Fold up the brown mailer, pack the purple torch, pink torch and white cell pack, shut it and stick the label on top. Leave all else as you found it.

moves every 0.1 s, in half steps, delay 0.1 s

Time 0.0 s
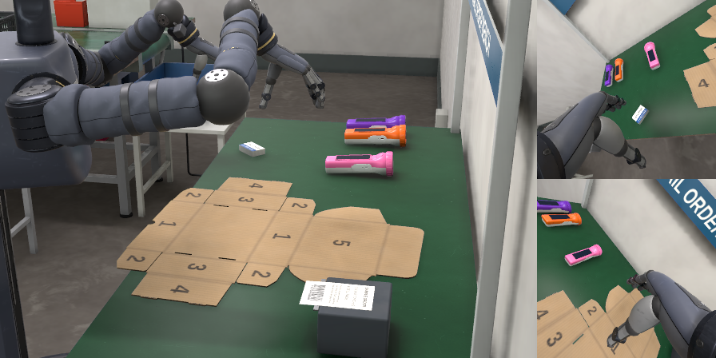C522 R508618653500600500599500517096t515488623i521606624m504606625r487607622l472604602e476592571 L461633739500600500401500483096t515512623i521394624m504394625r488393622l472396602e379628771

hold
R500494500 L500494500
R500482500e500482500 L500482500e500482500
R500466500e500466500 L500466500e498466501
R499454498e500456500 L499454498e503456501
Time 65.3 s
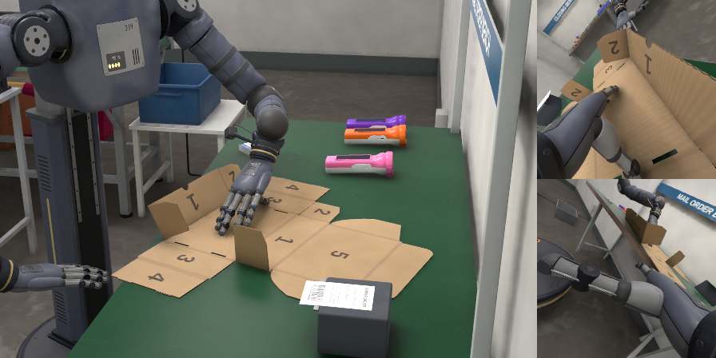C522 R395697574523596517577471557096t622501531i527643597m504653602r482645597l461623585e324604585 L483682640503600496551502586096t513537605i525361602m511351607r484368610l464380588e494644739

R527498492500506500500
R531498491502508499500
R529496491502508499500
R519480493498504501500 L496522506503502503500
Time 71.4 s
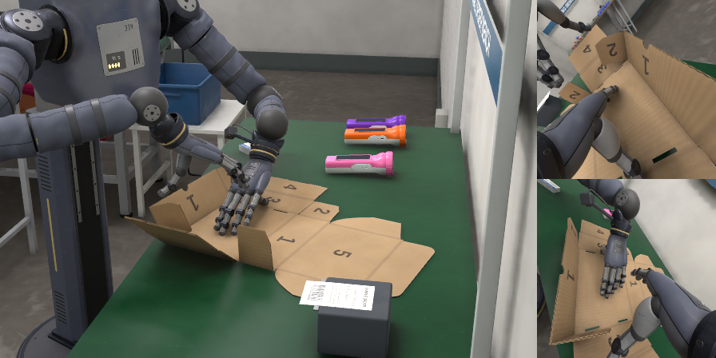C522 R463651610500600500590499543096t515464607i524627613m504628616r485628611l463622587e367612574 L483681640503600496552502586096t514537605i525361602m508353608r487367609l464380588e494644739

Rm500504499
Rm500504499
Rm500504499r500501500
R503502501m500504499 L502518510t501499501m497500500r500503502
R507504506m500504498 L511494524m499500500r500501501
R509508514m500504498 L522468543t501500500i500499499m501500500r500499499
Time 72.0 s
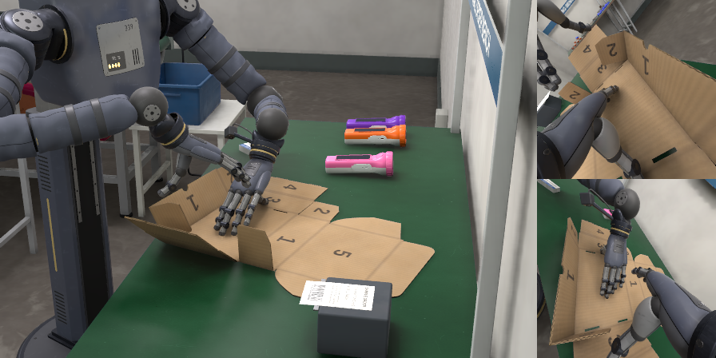C522 R463651610500600500590499543096t515464607i525630610m504636614r485632610l463622587e367612574 L483681640502600496552502586096t514537605i525361602m508353608r487367609l464380588e494644739

R511508517m500504498 L537450559t500501499i500498497m502498498r500497498
R509506518m500504498 L542448568t500501500i498496494m499501496r500493490l502497497
R509510518m500503498 L541448570t500500501i497503501m497506496r501496493l504497497
R510518520m500503498 L535446566i497506504m497508498r501502496l504497497
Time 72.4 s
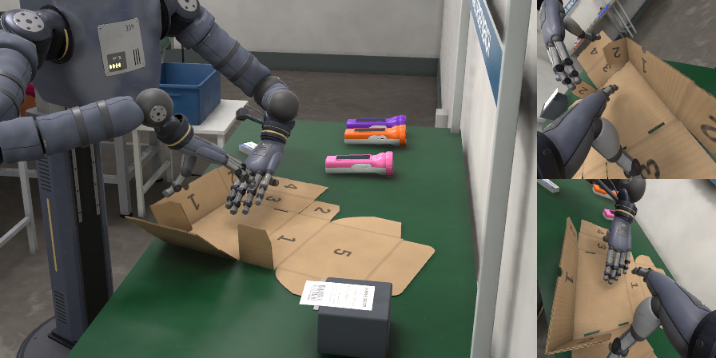C522 R465653613500600500590500543096t515464606i525630610m504641612r485632610l463622587e370614574 L490673652502600497552502586096t514537605i525359599m508353607r487364606l464379588e498639750

R516538526m500503498 L526444563501500502500i498510507m498510501r500504500l503498498
R519560534 L511446564503498503500i499507505m499508502r500505502l502499498
R514578527m500503499 L489462568505496509500i499505503m499507502l501499499
R504600516m500502499 L467478572507494512500m499504502
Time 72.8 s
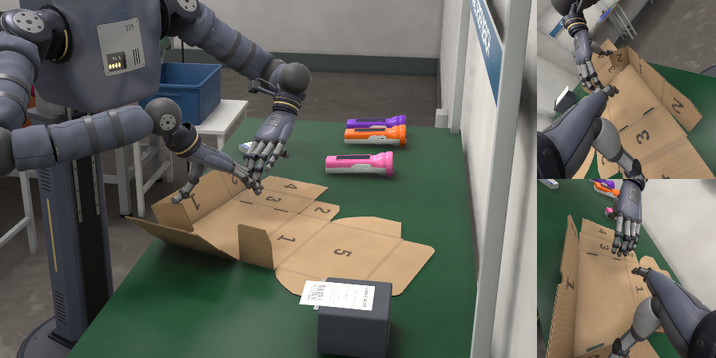C522 R469659618501600500590500544096t511463605i525630610m504645609r485632610l463622587e374618576 L495660666501600497551502586096t515537606i522368605m505365606r488367603l469376584e501631763

R498602505e485536518 L454490572509492514500r500501501
R492594503 L449494575510492515500i500500501m500501501
R499558498 L447496575511492517500m500501500
R498532501 L448496577508490516500
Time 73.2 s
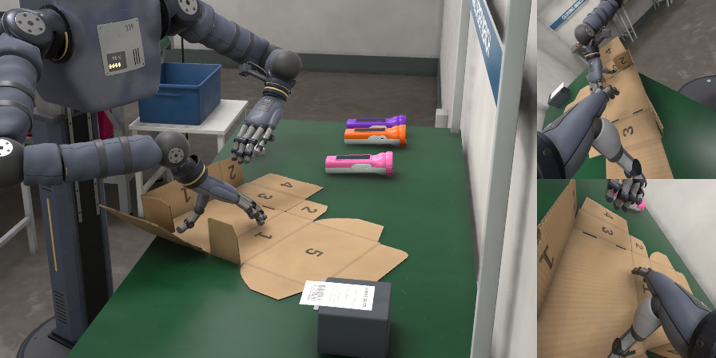C522 R469679620498600500590502544096t515464606i525630610m504647608r485632610l463622587e375626580 L486657683491600503546502589096t515537606i521370606m504369608r488369604l469375584e498624779

R497528499i499499501r500499501 L448498579508490516500i500501500
R497532499i499496503m500499501r499497501 L452500578510492515500
R497534499i499495504r499497502 L467508572507494514500
Rm501498501r499496502 L484516566507496512500
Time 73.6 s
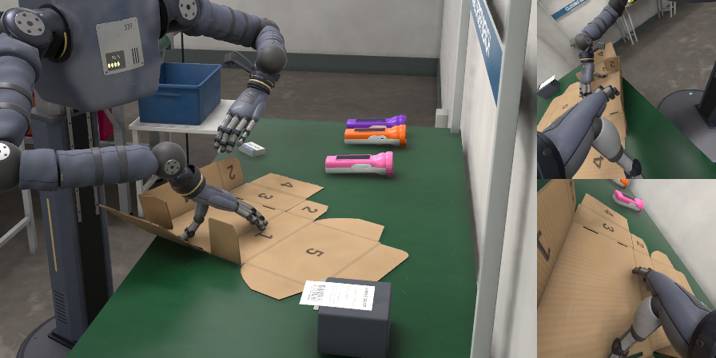C522 R470681621502600500590498543096t515463605i524631609m504647608r485632609l463622587e374627581 L473656701479597508540501592096t515537606i521371607m504370608r488369604l469375583e493607797

Rr500496503 L496514540
Ri499495504m501498501
Rm501499501r500496504
hold
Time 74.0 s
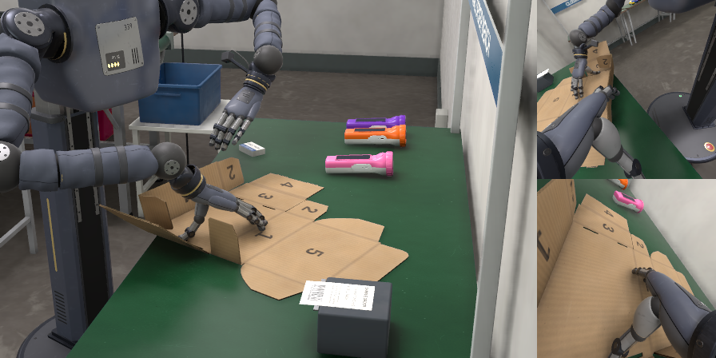C522 R470681621503600500590497544096t515462605i524631610m504646608r484631610l463622587e374627581 L470658711474596510538501592096t515537606i521371607m504370608r488369605l469375583e492591802

hold
Ri500501499m500501500r500500499
Ri501504496m499501500r500501498 L508502497
Ri501504496 L509502495
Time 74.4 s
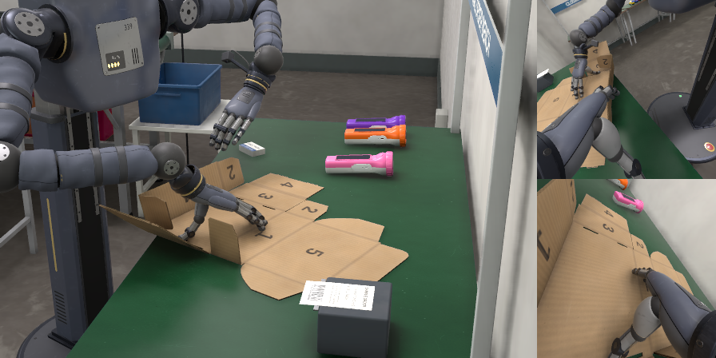C522 R470682621503600500590498544096t515462605i524632609m504647608r484632609l463622587e374627581 L471658711474596510538501592096t515537606i521371607m504370608r488369605l469375583e492591802

Ri501502498r501499500
Ri501497502r501498502
Ri500495505m498497503r500496504 L503502497500498500500
hold
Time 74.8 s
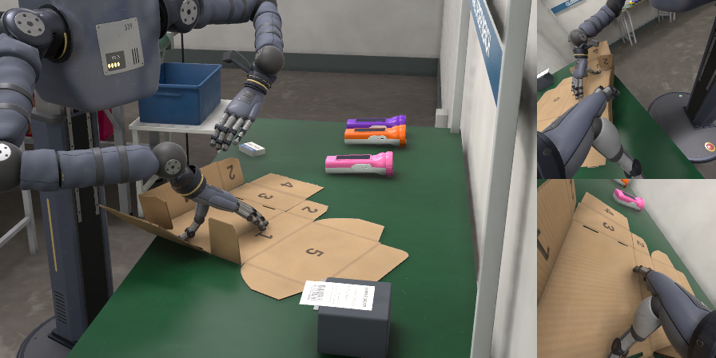C522 R470682621502600500590498543096t515462605i525634607m505648608r485633608l463622587e374627581 L471658710474596510538501593096t515537606i521371607m504370608r488369605l469375583e492591802

R494526500
R491508505502502506500i499496503m500499500r499499501 L506500498
R483492517502506506500i500498501r500498502
R461492544501514504500i501501499m501500499r501497502
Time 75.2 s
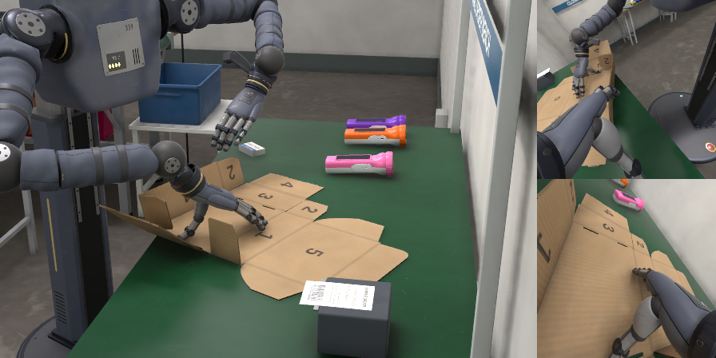C522 R469681622501600500591499542096t514463606i523631610m504647608r484632609l463622587e373627581 L472658710474596510537501593096t515537606i521371607m504370608r488369605l469375583e492591802

R447496564501518502500i502505496m501500500r502496503
R455504557501516502500i503505496r502498501 L496500501
R475512535499510503500i502504496r502500500
Ri500498501r501501499
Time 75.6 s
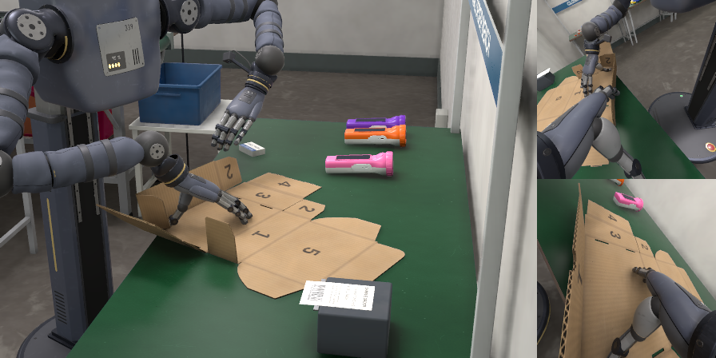C522 R460681633501600501595499531096t515464606i526634607m505647608r484631610l463622587e368631584 L471658710474596510537501593096t515537606i521371607m504370608r488369605l469375583e492591802

R497508503501500502500i499497502m499500500
R500500500500500500500i498501500m499500501 L500500500
Ri498505496r502498501
R501502497i497505495r501498502
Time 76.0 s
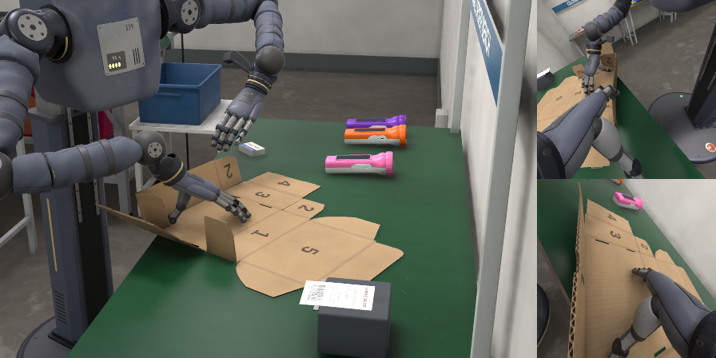C522 R460681634501600500595499530096t514464606i525632609m504647608r485632609l463622587e367632585 L471658710474596510537501593096t515537606i521371607m504370608r488369605l469375583e492591802

Ri499499501
Ri501495504m500500499r499498502
R500508500m500501498r498497502
R496520501501500502500i501497502m500500499r497497502 L498500501
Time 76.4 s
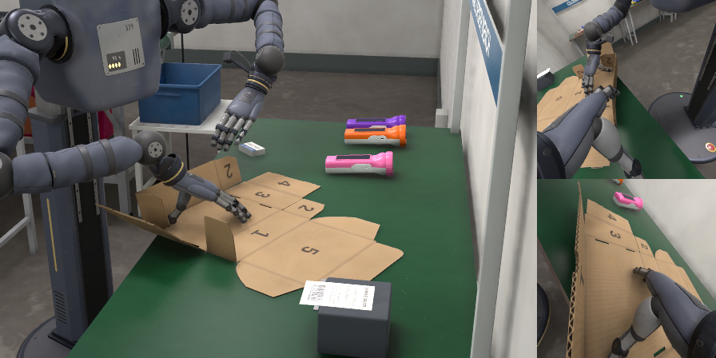C522 R460681634501600500595499530096t515463606i524632609m504647608r485631610l463622587e367632584 L471658710474596510537501593096t515537606i521371607m504370608r488369605l469375583e492591802

R498528501500498504500i501498502 L501500502500502500500
R510528492500492504500i502495504m500499501r498497502 L511498502
R520526486500486504500 L523498500500502500500
R529526481500486506500i502497502r502500500 L529498498
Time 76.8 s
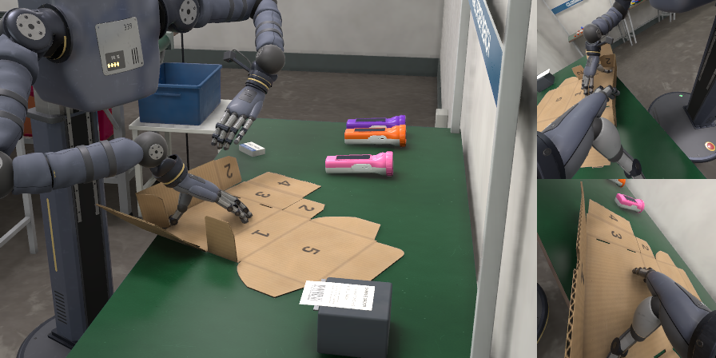C522 R461681633502600500594498534096t518462605i524632609m504647608r484631610l463622587e368632585 L472657711474596510538501592096t515537606i521371607m504370608r488369605l469375583e492590802

R530526476500488506500i501496503r502501500 L529498498502502499500
R529526474500490506500i500495504m500499501 L527498498
R528526472i499494505m499499502 L523498498500502500500
R527526471i497493505r497498501
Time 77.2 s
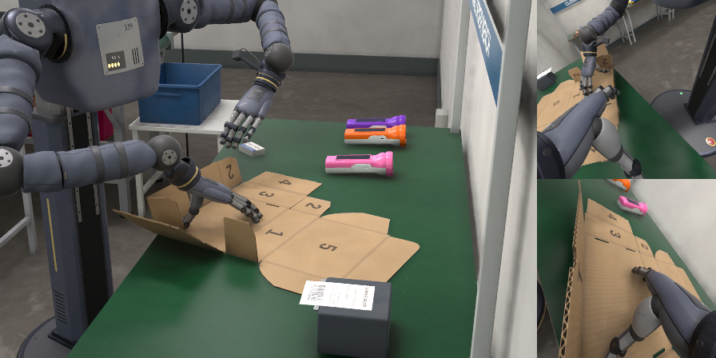C522 R467681630502600500591498541096t519462605i526632609m505647608r487632609l463622587e373630583 L478657711475596511540500592096t515537606i521371607m504370608r488369605l469375583e492591802

R529526468500498506500i494491506m498498503r494497501 L508500497
R528526466
R523528470498498505500
R511532479i500499501m502504495r499500501
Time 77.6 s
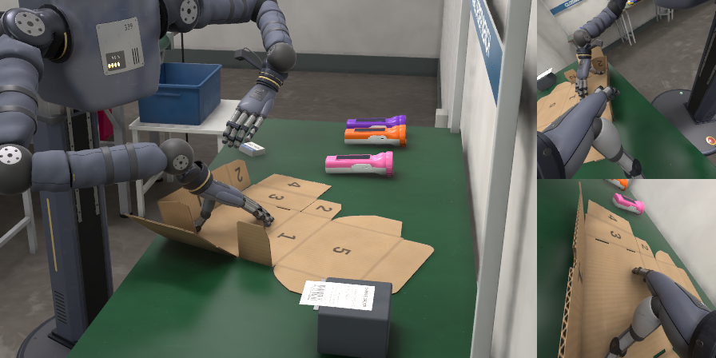C522 R474681625502600501590497543096t519462605i524631610m502647609r484631609l463622587e379629583 L478657711475596511540500592096t515537606i521371607m504370608r488369605l469375583e492591802

R501534487i500498502m504504495r500498503
Ri500497503m505504495r500496504 L503502497
Ri499494505m502500500
Ri498495504m499497503r498495504
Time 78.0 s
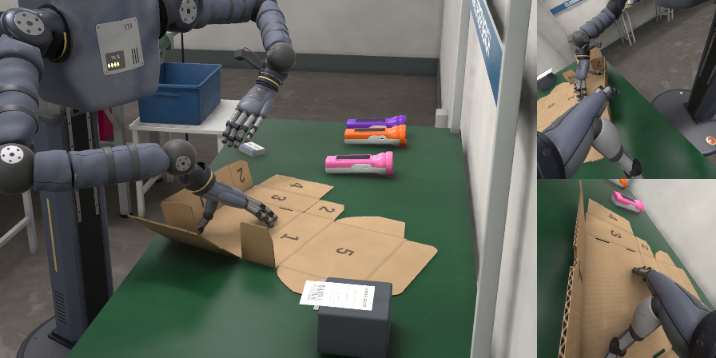C522 R475681625503600500590498543096t520462605i526632609m507650605r486632610l463622587e379629583 L478657711475596511540500592096t515537606i521371607m504370608r488369605l469375583e492591802

R498534490i497497502m498496504r496494504
L501512497501498497500
L493536498503492486500
L487556499504486475500
L483560495501486474500
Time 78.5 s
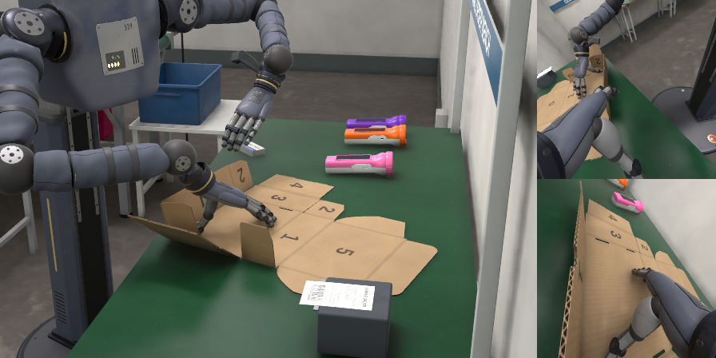C522 R475681625503600500590497543096t520462605i525631610m505647608r485631610l463622587e379629583 L477660711479597511537497593096t515537606i521371607m504370608r488369605l469375583e492591802

L487558494499486475500
L497552491500488477500
L511542483502492482500
L534534477505498490500
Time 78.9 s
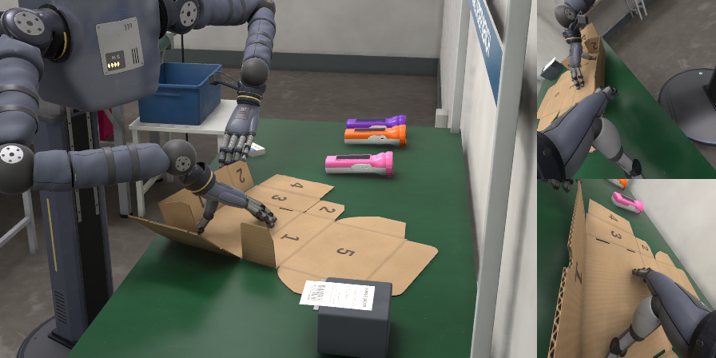C522 R475681624503600500590497543096t517462605i522631610m505647608r483631610l463622587e379629583 L475672710499600507525493597096t515537606i521371607m504370608r488369605l469373580e490596803

L555528471511502496500
L563526464518506502500l501504506
L551524466519508506500
L527518479l504507510
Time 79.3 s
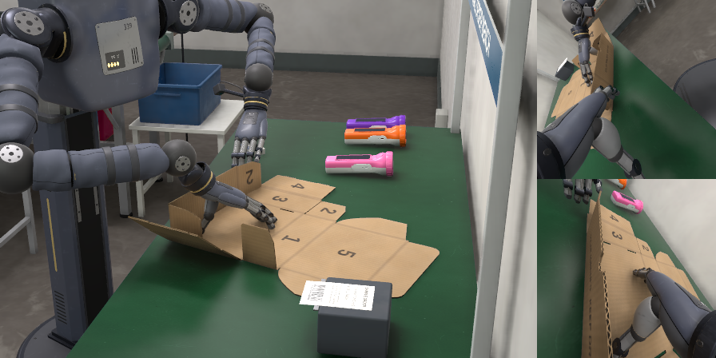C522 R475681624503600500590497543096t516462604i521631610m505647608r482631610l463622587e379629583 L484674704504600503524496597096t515537606i521371607m504370608r488369605l466369574e490603801

Ll504508512
Ll504509513
Ll504510514
Ll505511515
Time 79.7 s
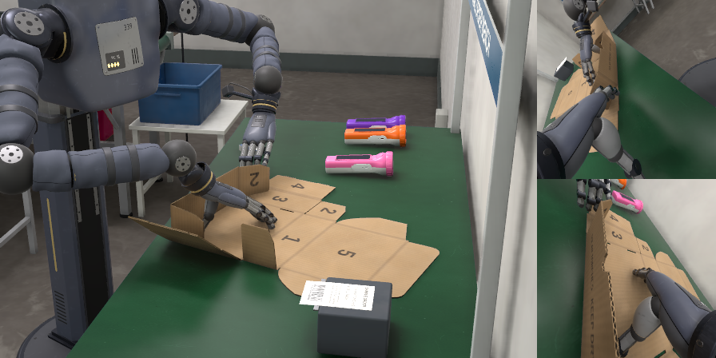C522 R475681624503600500590497543096t516462605i522631610m505647608r482631610l463622587e379629583 L487674701504600503526496597096t515537606i521371607m504370608r488369605l467370576e490609799

L493514511l505512515
L484502519518502504500l505513516
L467502527518500504500l505513515
L451514529518500504500l504511512
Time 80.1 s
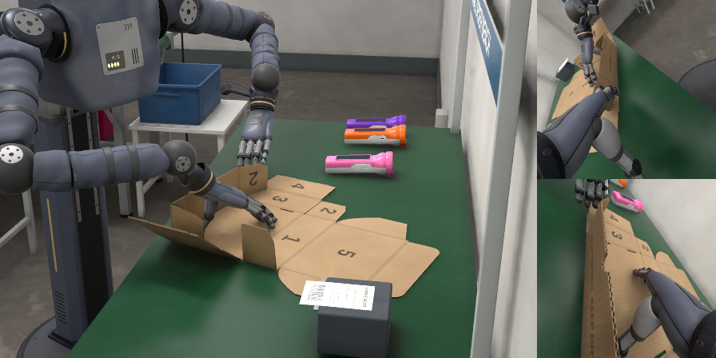C522 R475681624503600500590497543096t516462604i522631610m505647608r482631610l463622587e379629583 L485672702504600503525496597096t515537606i521371607m504370608r488369605l468375583e490606800

L447528528l504509508
L450544527519502506500
L477548513l506507506
L525536482l502506506
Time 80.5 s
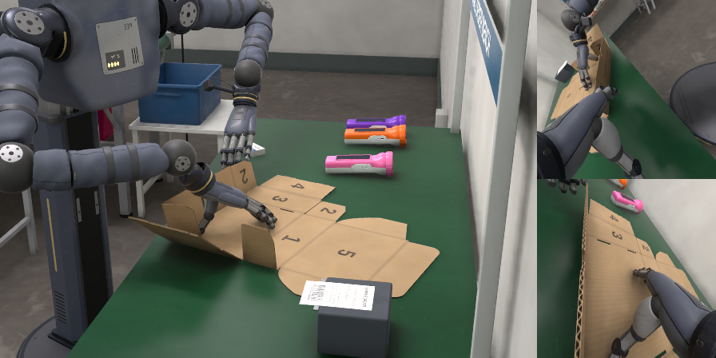C522 R475681624503600500590497543096t515462605i521631610m505647608r481631610l463622587e379629583 L474672709504600503523496597096t515537606i521371607m504370608r488369605l471378587e489596803

L564520470517502505500l500501500
L571514472l497493493
L564508466514502503500r498499499l497492491
L557504458511504502500l496489489
